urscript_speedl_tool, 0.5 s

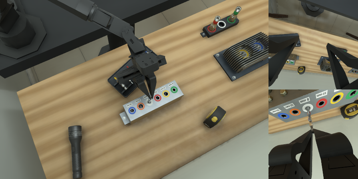R 53 623 208, 35 62 -70, 90 0 44, 4. L 93 538 546, 3 100 0, 89 -2 45, 66. Camera 747, 0 94 34, 100 -1 0

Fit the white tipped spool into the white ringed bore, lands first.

speedl(in_tool([0.006, 0.001, 0.005, -0.02, -0.02, -0.01]), a=5) # right
rq_move(255) # right
speedl(in_tool([0.000, 0.000, 0.000, 0.00, 0.00, 0.00]), a=5) # left
rq_move(0) # left
